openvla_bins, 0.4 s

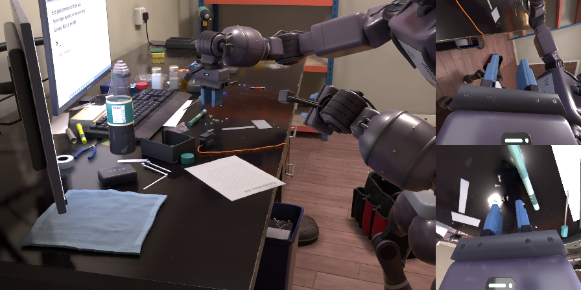R -18 -134 1524, 0 93 37, -79 -23 57, 28. L 220 -82 1139, -15 -10 98, 45 -89 -2, 35. Camera 1247, 0 -93 -37

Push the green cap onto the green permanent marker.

154 137 107 129 181 150 75 128 128 128 128 128 128 96
